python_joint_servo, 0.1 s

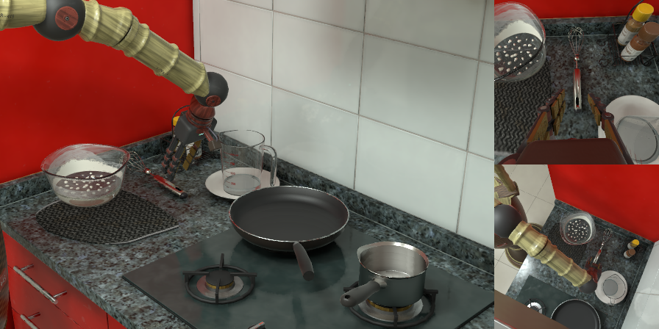R joints -36 33 61 34 33 62 -119, 502 501 79, -35 34 -87, 69 72 0, 50. Torso joints 393. Camera 771 -1302 898, -5 91 -41, 100 5 0
arm.servo_j([-0.621, 0.573, 1.061, 0.600, 0.574, 1.081, -2.079])
arm.gripper.move(0.050)
torso.move(0.393)

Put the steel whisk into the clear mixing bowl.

arm.servo_j([-0.620, 0.575, 1.060, 0.599, 0.574, 1.081, -2.079])
